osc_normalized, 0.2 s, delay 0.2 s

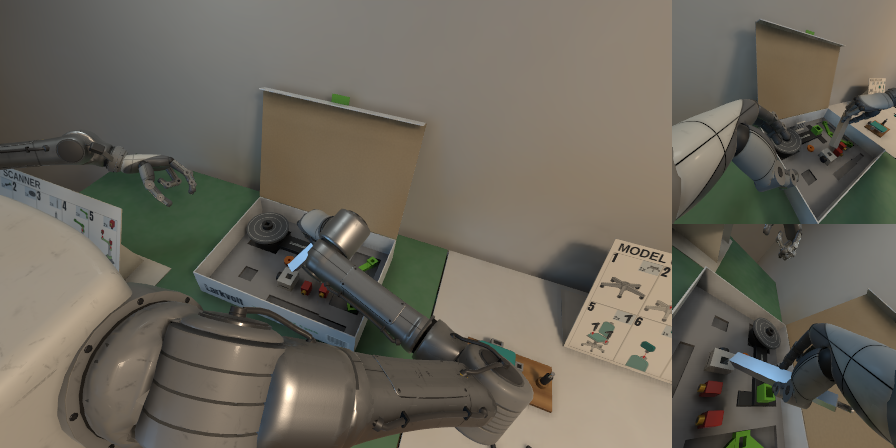R 548 -104 1000, 30 3 -95, 43 89 16, 9, tips 16 34 133, 18 69 135, 7 48 68, -11 47 60. L 497 260 1077, -20 -70 -68, -96 28 0, 50, tips 13 -18 134, 25 -84 135, 7 -84 135, -11 -43 72. Base. Camera 19 -368 1678, 65 26 -72, 39 -92 2

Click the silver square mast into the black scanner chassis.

[0.139, 0.022, 0.062, -0.211, -0.254, 0.204, 1.00, 0.000, 0.000, 0.000, 0.000, 0.000, 0.000, 0.000, 0.000, 0.000, 0.000, 0.000, 0.000, 0.000, 0.000, 0.000, 0.000, 0.000, 0.000, 0.05, 0.000, 0.000, 0.000, 0.000, 0.000, 0.000, 0.000, 0.000, 0.000, 0.000, 0.000, 0.000, 0.000, 0.000, 0.000]
